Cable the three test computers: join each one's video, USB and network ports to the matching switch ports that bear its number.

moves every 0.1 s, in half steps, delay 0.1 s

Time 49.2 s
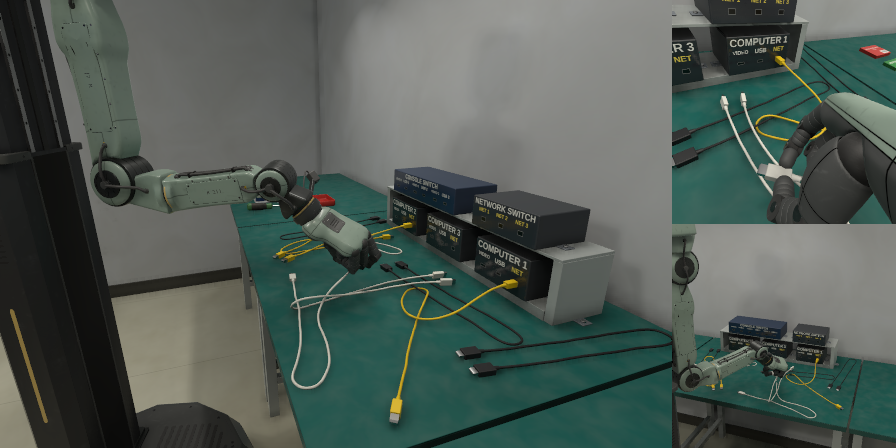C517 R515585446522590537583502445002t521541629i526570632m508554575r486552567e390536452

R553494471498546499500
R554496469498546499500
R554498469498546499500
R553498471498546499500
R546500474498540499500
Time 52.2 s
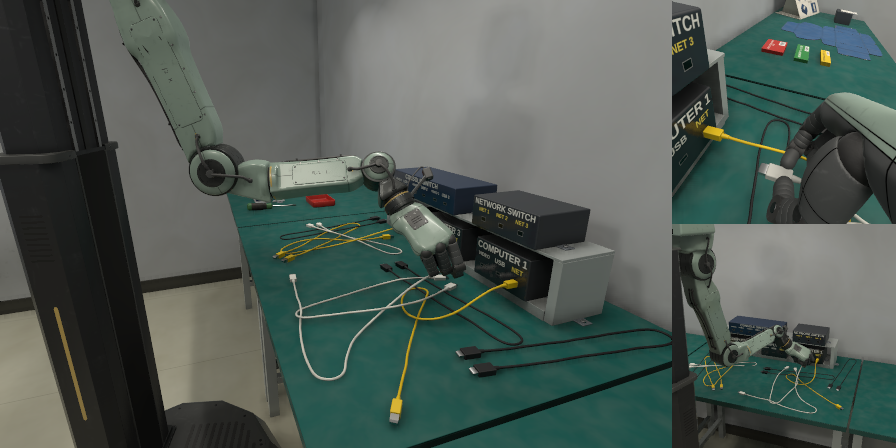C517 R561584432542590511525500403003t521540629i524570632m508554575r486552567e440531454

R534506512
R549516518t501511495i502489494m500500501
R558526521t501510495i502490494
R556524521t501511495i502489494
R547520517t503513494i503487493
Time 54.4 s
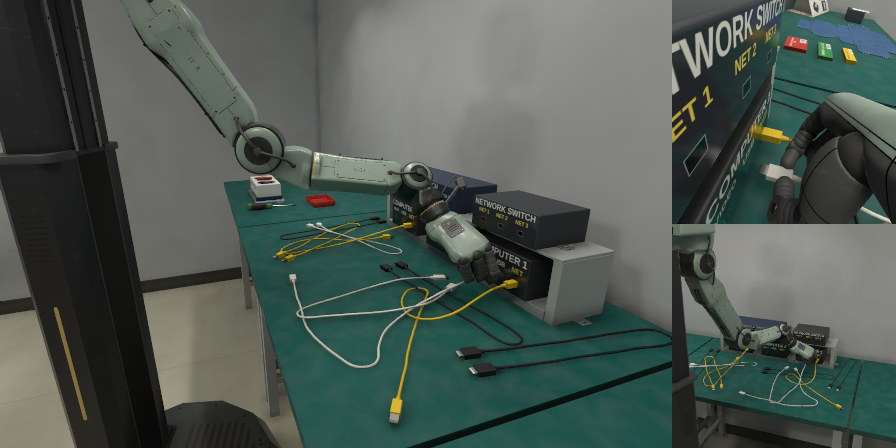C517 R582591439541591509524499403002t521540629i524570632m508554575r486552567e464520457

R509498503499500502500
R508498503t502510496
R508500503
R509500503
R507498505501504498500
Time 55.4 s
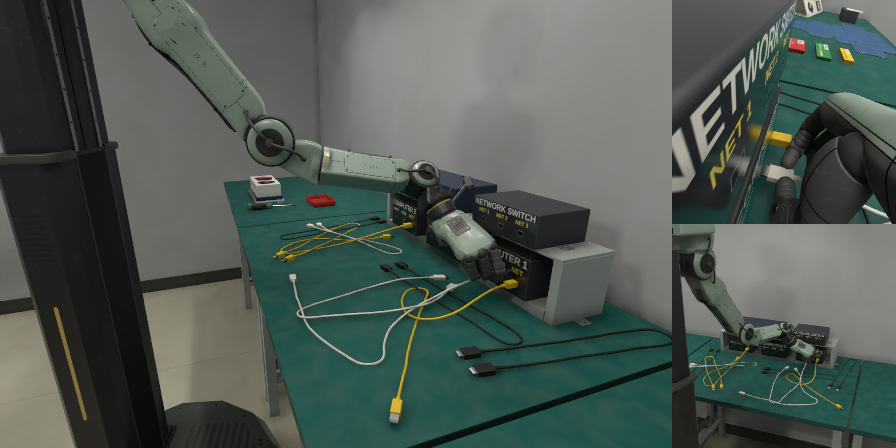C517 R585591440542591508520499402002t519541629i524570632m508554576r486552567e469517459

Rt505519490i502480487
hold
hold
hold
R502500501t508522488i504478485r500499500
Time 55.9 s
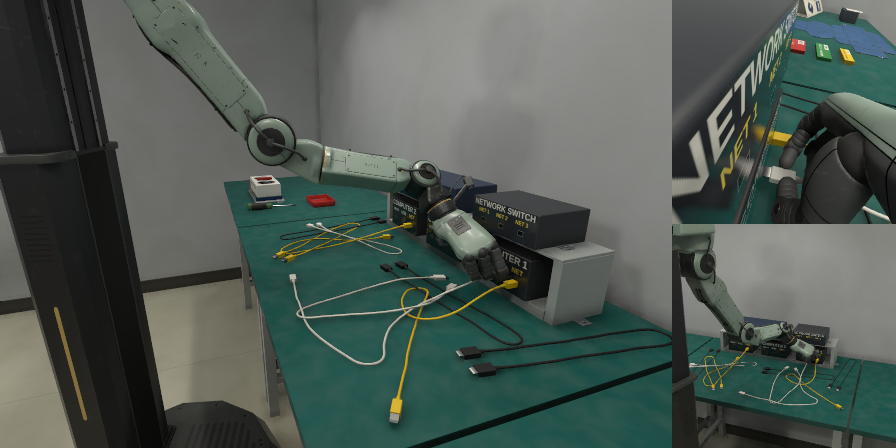C517 R585590440542590508520499402001t518541629i526570632m508554576r486552567e469517459

R504500501t508526484i504475481
R504500501t509527484i505474481
R504500501t507527483
R506500502
hold
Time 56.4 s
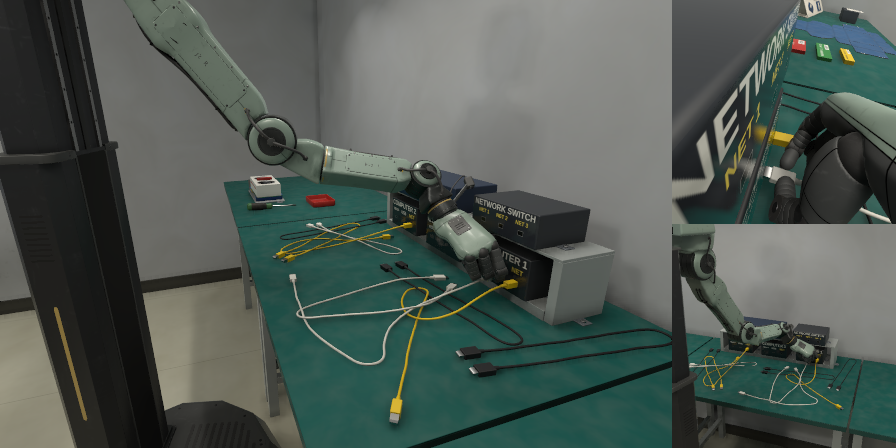C517 R586591440542591508520499402002t520541629i525570632m508554576r486552567e470517459

hold
R506498502
hold
R508500503
R509500503
R511498504
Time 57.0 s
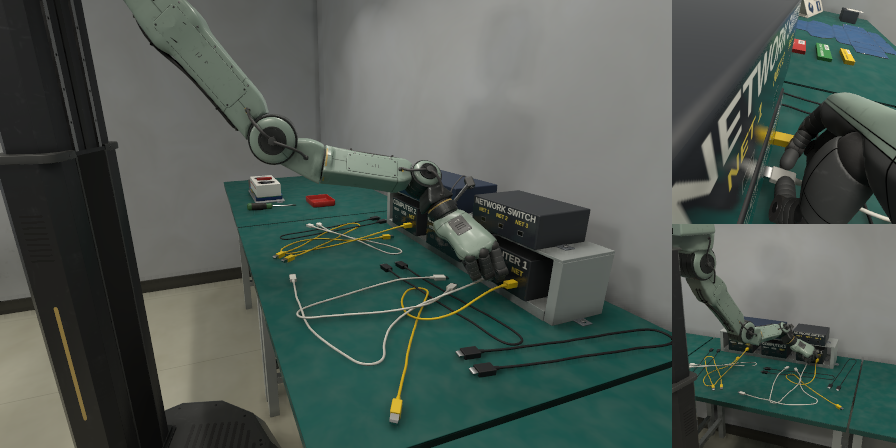C517 R586591440542591508520499402002t520541629i525570632m508554576r486551567e470516459

R513498505
hold
R515498506
hold
hold
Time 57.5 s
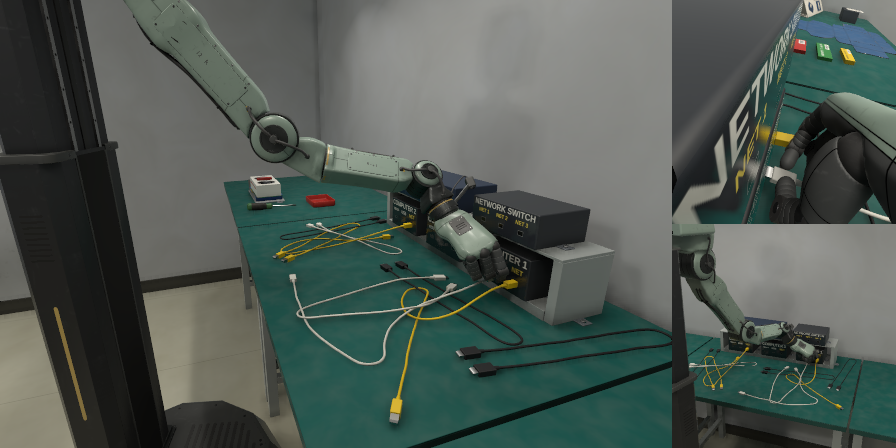C517 R586591441542591508520499402002t519541629i524570632m508554576r486551567e471515459

hold
hold
R505498504508502496500
R505496504515506495500
R505496504517508494500
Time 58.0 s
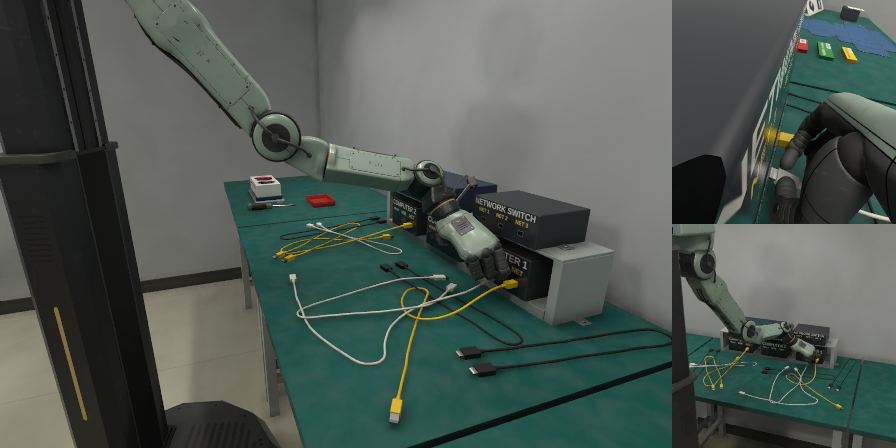C517 R587591441543590510519501402002t519541629i525570632m508554576r486551567e471515459

R508496503515508493500
R508498503505506491500
R506500502493506491500t509527482
R503502503488504493500
R505502504487502495500
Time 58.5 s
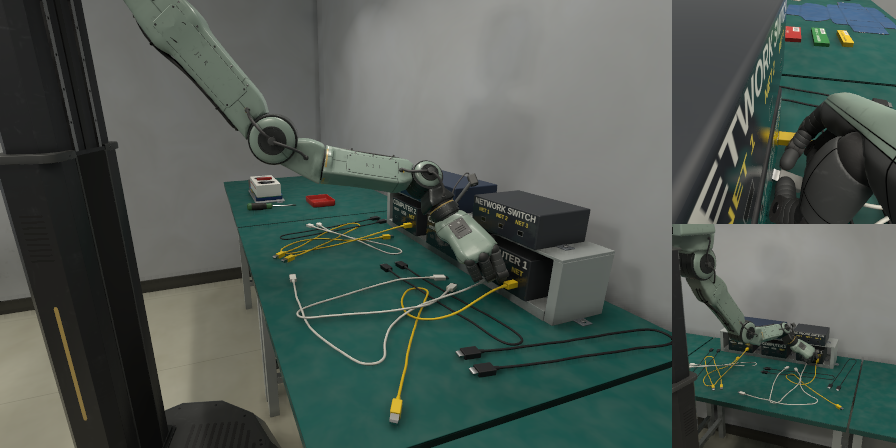C517 R588590441549586512513507401002t519541629i525570632m508554576r486551567e470516459

R506502502488500498500
R506500502492500499500
R503498503498500499500
R503496503504500499500
R506496502508500501500
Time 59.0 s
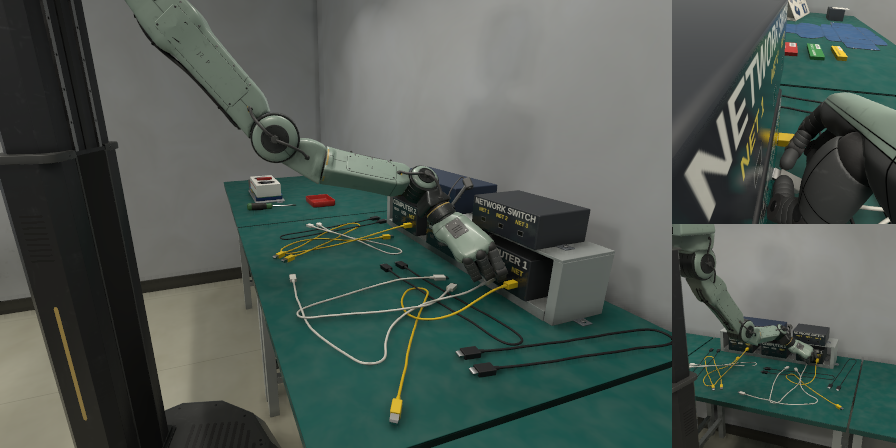C517 R588591442551586505512499401002t522541629i525570632m508554576r486551567e470516460

R506496500508500501500
hold
hold
R496498499t505526484i505475482
R487500495t505522487i504478485
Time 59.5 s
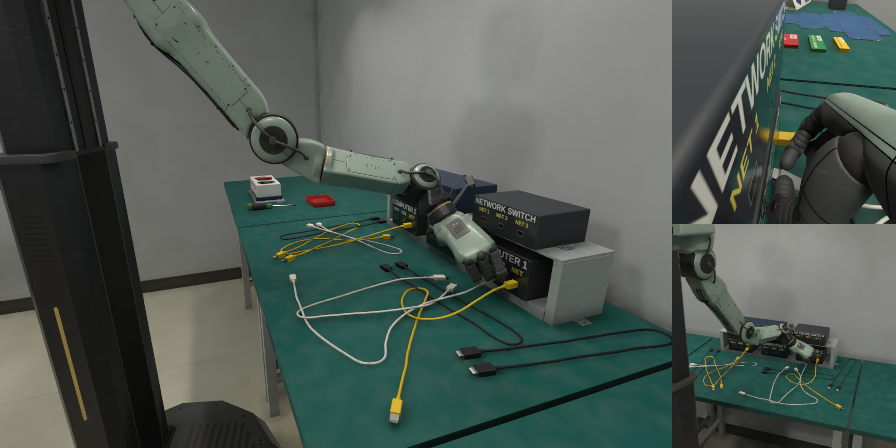C517 R588591442551586509512504401002t521541629i525570632m508554576r486551567e470516459

R479500492t504519489i503482488
R479500492t504515492i503485491m500500499r500501499
R487500495t503511494i501489493m500501497r500501498
Rt501506497i498493495m500501498
hold
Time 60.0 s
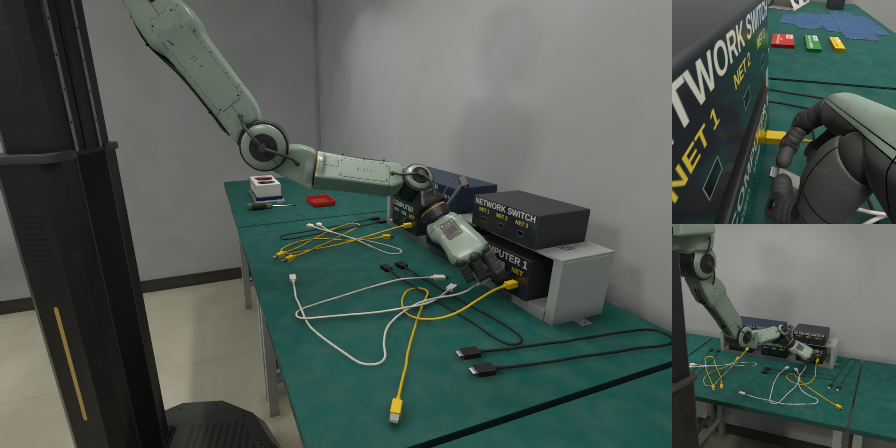C517 R584590440551585510512504401001t523542629i529569633m508554575r486552566e465520459

R500502500t501506497i500493496m500499501r500500501
Ri500494497
R492498497m500499501
R474496490m500500501
R455492477499502502500t500506497
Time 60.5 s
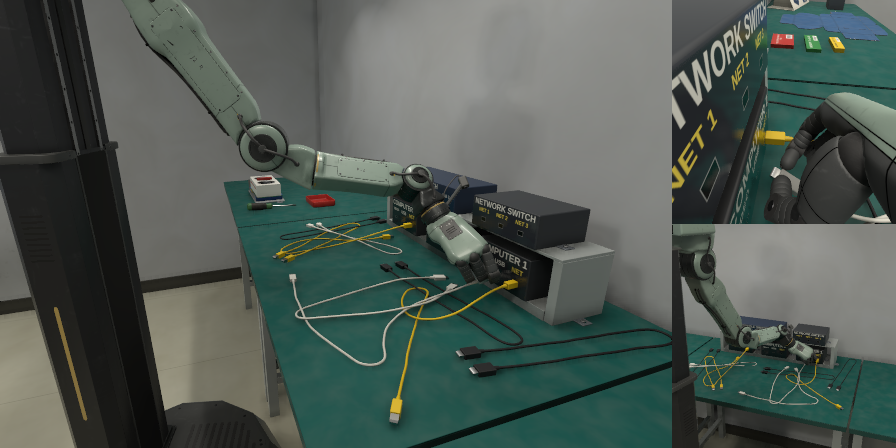C517 R583591440551586509512504401002t524540630i524569632m508554575r486552567e464520458

R440482459499502502500t500507497r500499501
R431476443499502504500t500508496i502493496
R431480432499504504500t500509495i502492496
R435484427498506506500t500510495i502491495
R438490424498506506500t500511494i501490494
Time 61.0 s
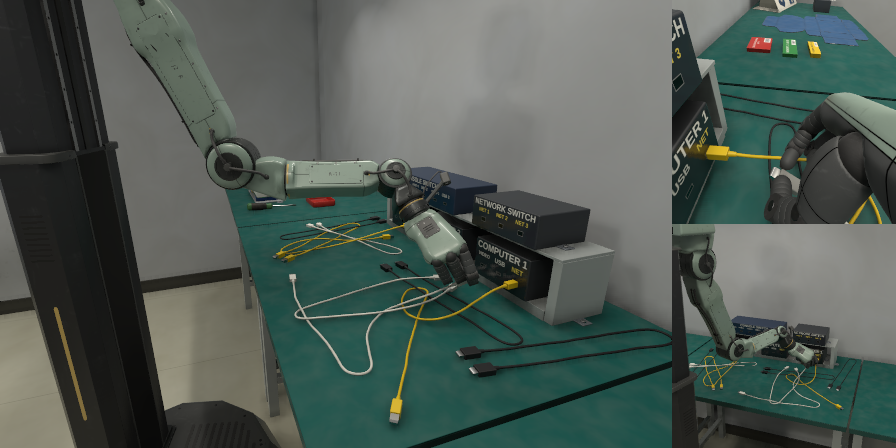C517 R567586428549587508510503401002t523540629i525569632m508554575r486552567e447529454

R441494423498506506500t500512494i501489494
R442500421497506508500t501512494
R443506422497506508500t501511494i502490495
R446514421497506508500t500509495i501492496
R453520419497506508500
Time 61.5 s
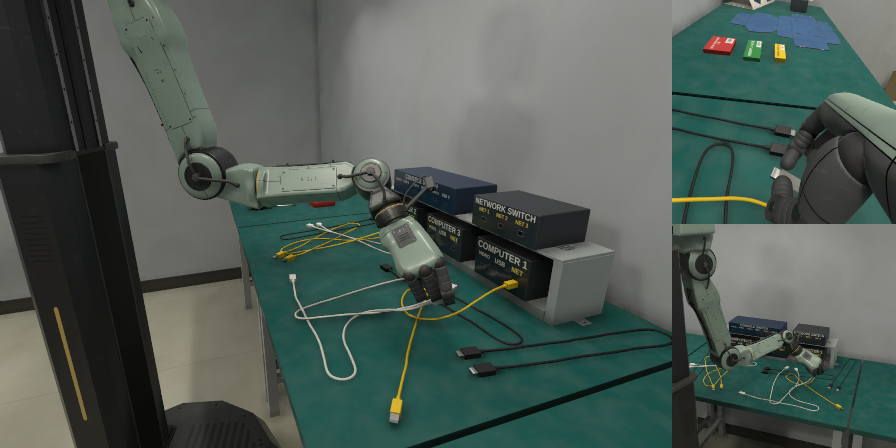C517 R550585406544590504504502400002t523540629i524570632m508554575r486551568e435533450

R459532419497506508500t501510495i502491495
R469542429497506508500t501511494i502490494
R480550450496506505500t500512494i502489494
R489550471497504503500
R495542490
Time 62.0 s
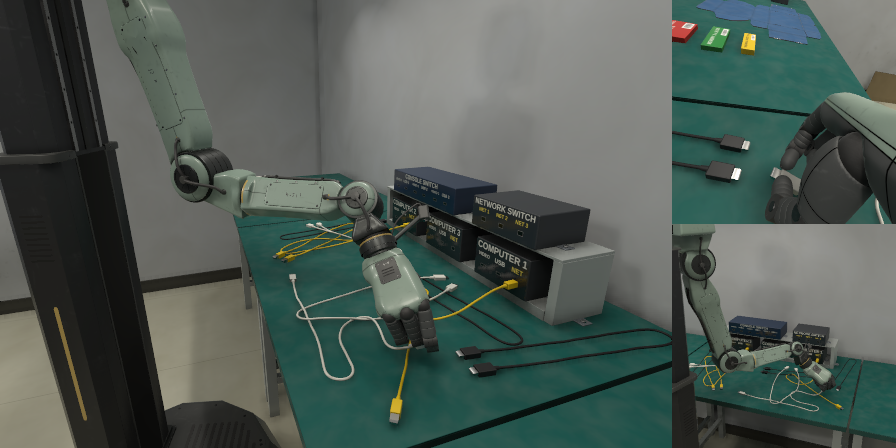C517 R540595386538593500499501400002t522540629i524570632m508554575r486551568e434533445

R498528499t501512494
R499512502t501511494
R499506502
Rt501512494
hold
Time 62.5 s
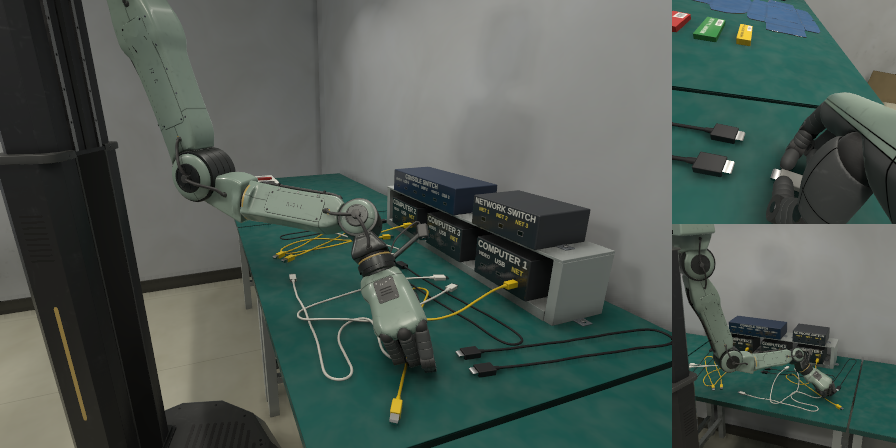C517 R539601385538593499498500400003t522540629i524570632m508554575r486551568e435532445

R500500500
hold
hold
hold
Rt501509496i502492496
Rt500502499i500498499
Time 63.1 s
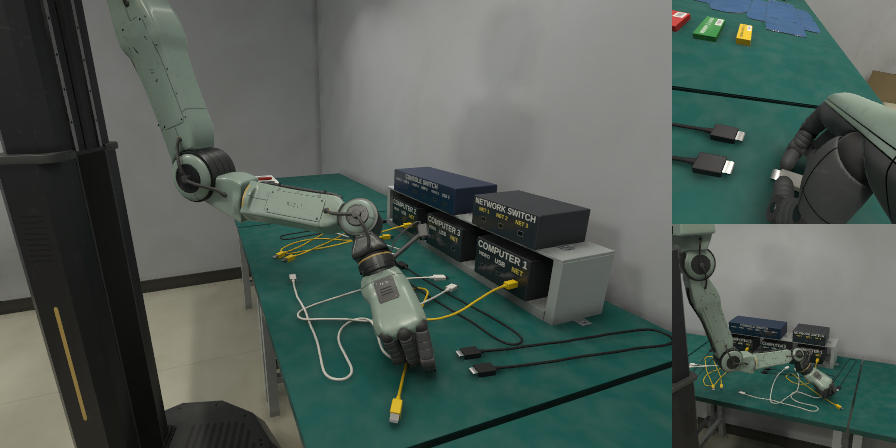C517 R539601384537593499498500400002t521540629i524570632m508554575r486551568e435532445

Rt500499500i500501500
hold
Rt500498500i500502500
hold
Rt500496500i500504500
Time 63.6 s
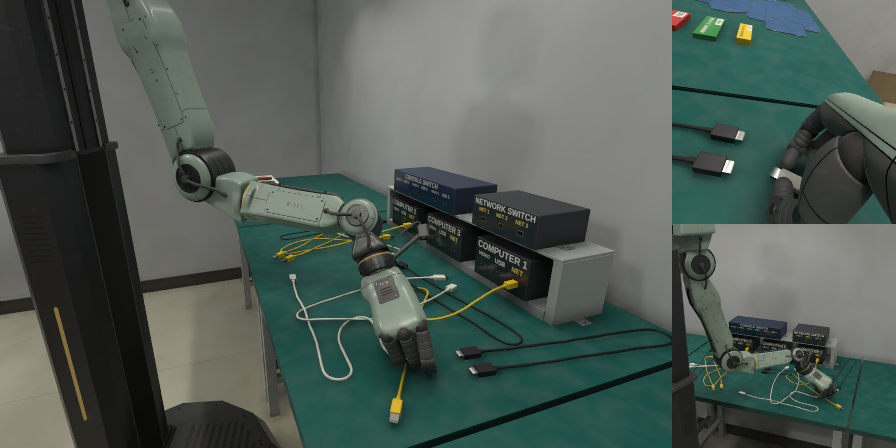C517 R539601385537593499498500400005t522539629i524571632m508554575r486551568e435532445

Rt500493500i499508499m500499505r500498504
Rt500491502i498510499m500499507r500499506
Rt501493500i499508499m500500507r500499506
Rm500500507r500499507
Rt500499499m500500506
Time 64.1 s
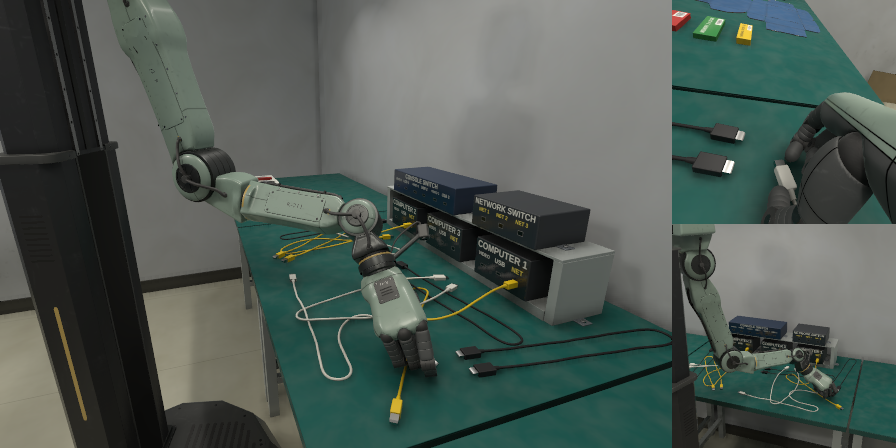C517 R539601385537593499498500400020t522529630i523582630m508553583r486550574e435532445

Rt500501499m500499505r500499504
hold
Rt500501500
Rr500500501
Rm500500501
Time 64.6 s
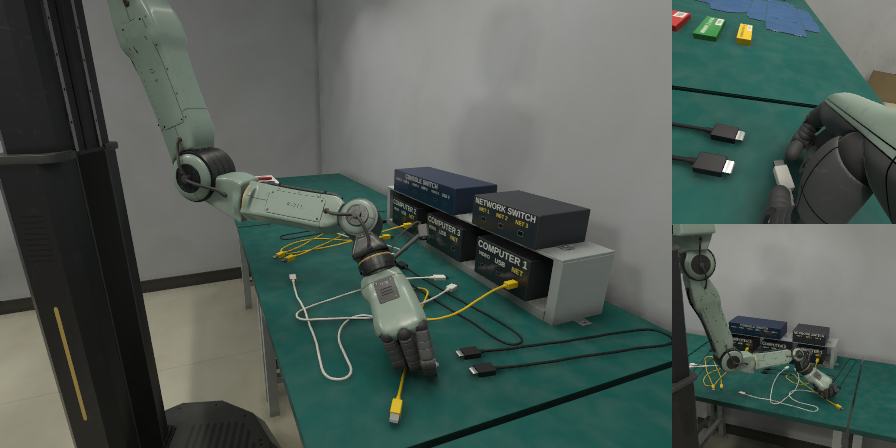C517 R539601385537593499498500400019t522529629i523583630m508552589r486548579e435532445

hold
hold
R497484501
R491468501501500498500
R474466501503500497500
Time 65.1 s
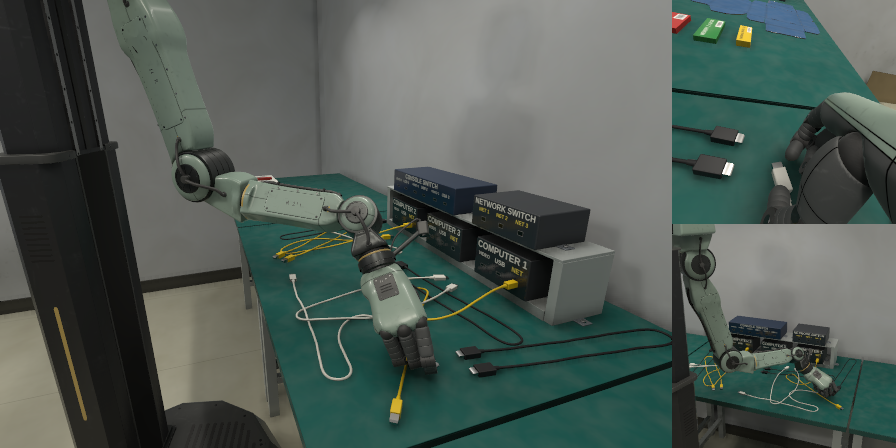C517 R539599385538593500498500400019t522530629i523583630m508552590r486548580e435532445

R457472501506500496500
R457482501504500495500
R468490499503500497500
R485498501
R496500501
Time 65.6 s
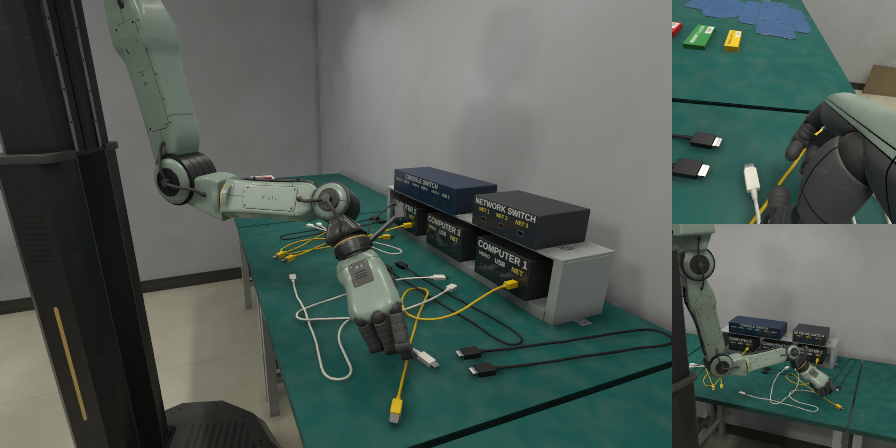C517 R530593385541591503498504400019t522530629i523583630m508552590r486548580e425535448

hold
hold
R504500501500510500500t500502500i500498500
R507502505500522500500t500505500i500495500
R512504509499534502500t500503499i500498499m500500499r500500499
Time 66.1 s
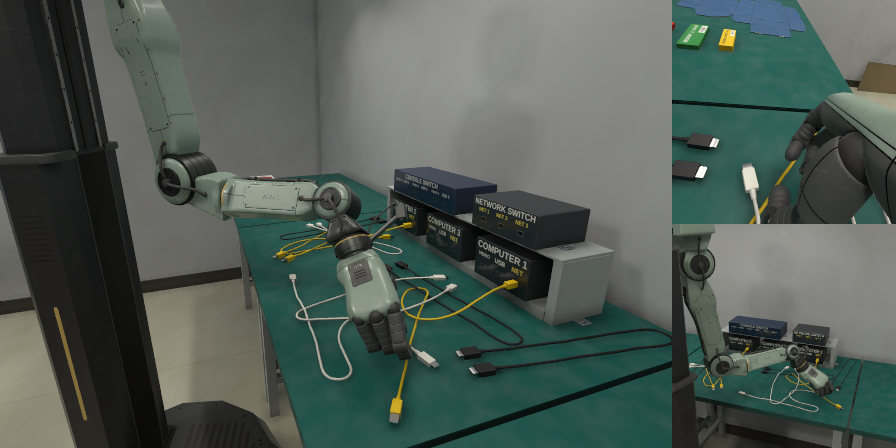C517 R530593385541591501493504400017t522531629i523582630m508552590r486548580e425535448

R516504510499544502500t500499500i500499500m499500500r501500500
R516502510501548503500t500501500i500499500r501500500
R516502510501548503500t500501499i500496499m500500499r500500499
R516504508501546503500t501500500i500499500m501500500r499500500
R518506509501546503500t500501500
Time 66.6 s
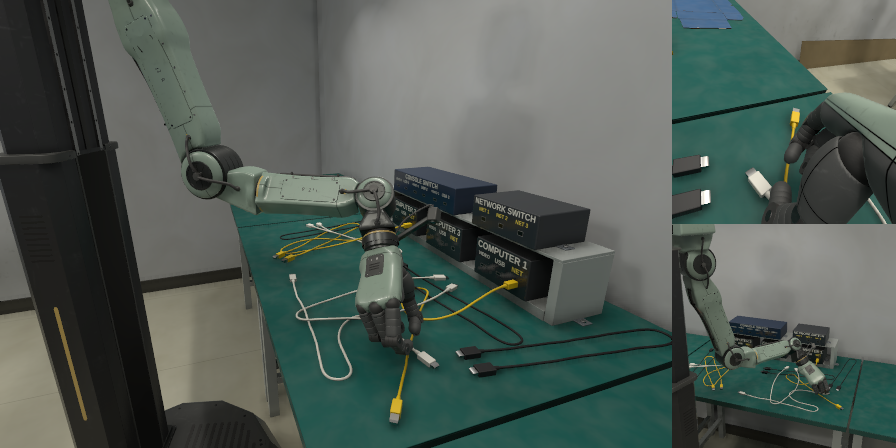C517 R534594387537592484452504412012t522534628i523578630m508552589r487549579e439531446

R519508505501544503500t500504499i500497499m500500499r500500499
R521512501501542503500t500501500i500500501m499500500r500500501
R516522497501528503500i500501501r500500501
R511530493r500500501
R505530493502502501500
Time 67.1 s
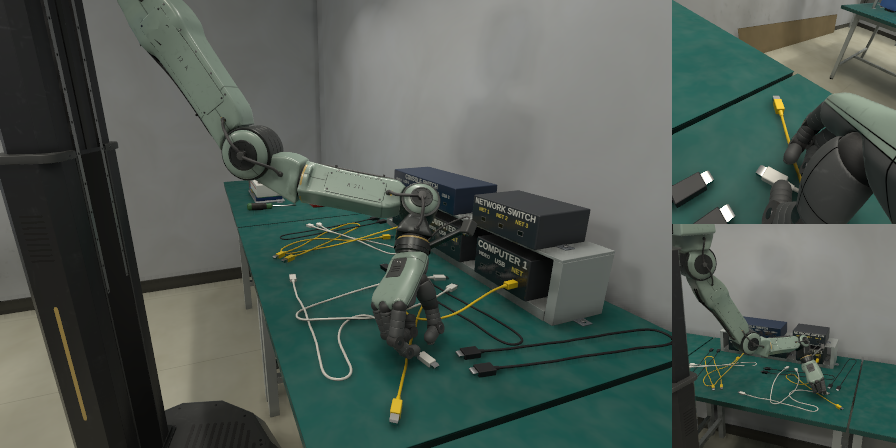C517 R538599387528592473425503433011t523535628i523578631m507552589r486548580e461521443

R503524497
R500514500
hold
hold
Rt500502500i500497500
Rt500505500i500495500
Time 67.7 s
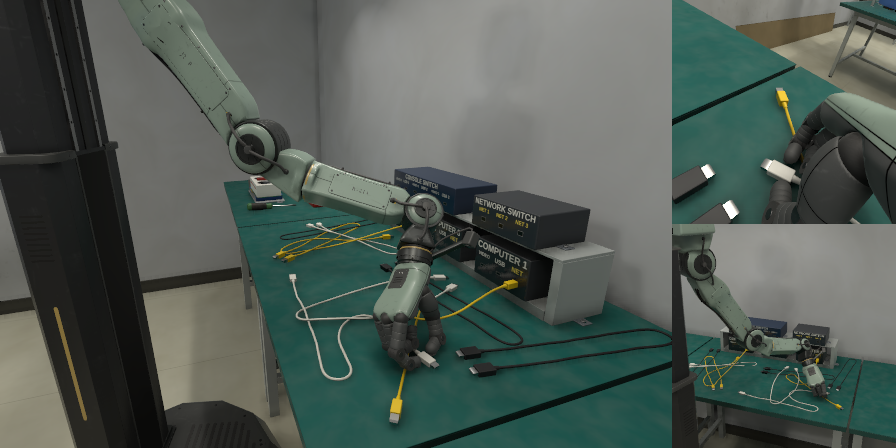C517 R538603386527592473425503434012t523534628i524579630m507552589r486548580e466519442

hold
R502506501i501495500
Ri501495500
hold
Rt500497500i500499500
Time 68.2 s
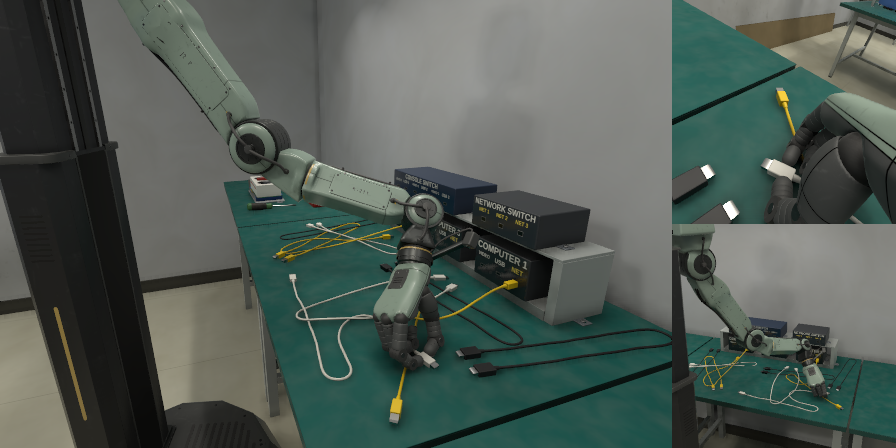C517 R538603386527592473425503434004t523539628i524573630m507552589r486548580e466518442

Rt501505497i501493497m500500499r500500499
Rt502516492i503484492m501500497r500500496
Rt503525486i504478486m501500496
Rm500500496r500500496
Rt503525487i503477486m500500496r500500497
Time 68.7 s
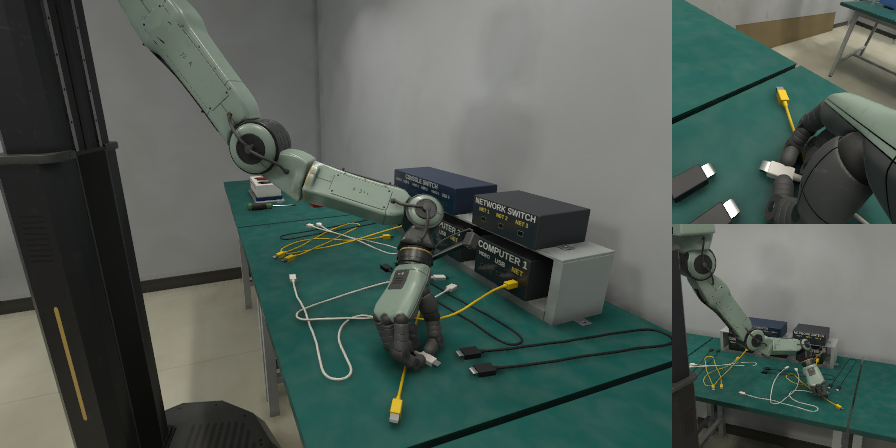C517 R539603386527592473425503434002t523541627i526570629m508552585r486549576e466518442

Rm500500496r500500497
Ri504476485m500500496r500501497
Rt503524485m500500496r500501497
hold
Rm500501497r500501497
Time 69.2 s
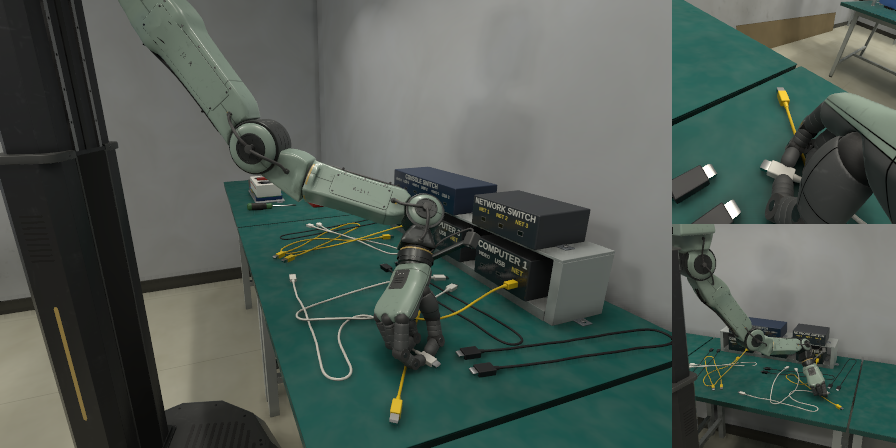C517 R539603386527592473425503434001t523541628i525570630m508552579r486550571e466518442

hold
hold
R496482505t502523486i504478485m500501499r500501498
R495460509500496500500t502521488i504479487
R501446520500486500500t502518490i503482489m500501499r500501499
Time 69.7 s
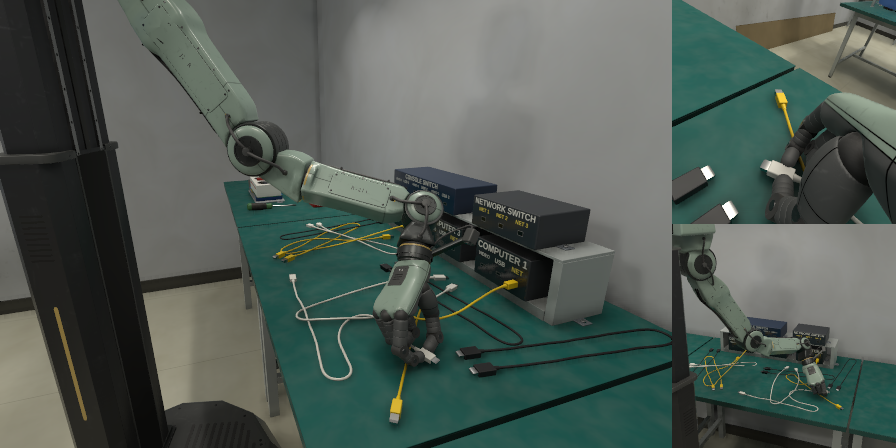C517 R538600387527592474425503433002t523541628i525570630m508554576r486551568e464519442

R505442534498476499500t502519490
R510450542498470499500t502518490
R517464547498466499500
R525476548496466499500
R527482548496466499500
